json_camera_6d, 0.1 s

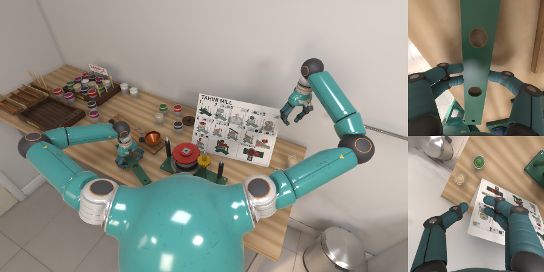R 368 -67 944, -2 70 71, -98 12 -15, 27, tips 0 -23 146, 12 21 146, -12 22 147. L -357 135 1120, -3 70 72, 78 -43 45, 37, tips 0 28 129, 12 -27 131, -12 -27 130. Base. Camera 926, 3 -70 -71
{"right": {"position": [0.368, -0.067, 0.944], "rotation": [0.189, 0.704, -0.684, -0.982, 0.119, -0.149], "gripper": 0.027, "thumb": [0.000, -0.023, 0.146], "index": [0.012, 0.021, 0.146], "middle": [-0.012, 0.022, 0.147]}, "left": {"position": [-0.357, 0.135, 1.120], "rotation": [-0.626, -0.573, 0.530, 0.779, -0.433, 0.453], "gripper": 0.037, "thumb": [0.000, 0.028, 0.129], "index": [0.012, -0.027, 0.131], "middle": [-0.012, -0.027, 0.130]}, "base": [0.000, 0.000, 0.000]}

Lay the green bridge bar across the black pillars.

{"right": {"position": [0.368, -0.067, 0.944], "rotation": [0.189, 0.704, -0.684, -0.982, 0.119, -0.149], "gripper": 0.027, "thumb": [0.000, -0.023, 0.146], "index": [0.012, 0.021, 0.146], "middle": [-0.012, 0.022, 0.147]}, "left": {"position": [-0.357, 0.134, 1.118], "rotation": [-0.626, -0.572, 0.529, 0.779, -0.433, 0.453], "gripper": 0.022, "thumb": [0.000, 0.020, 0.126], "index": [0.012, -0.020, 0.128], "middle": [-0.012, -0.021, 0.128]}, "base": [0.000, 0.000, 0.000]}
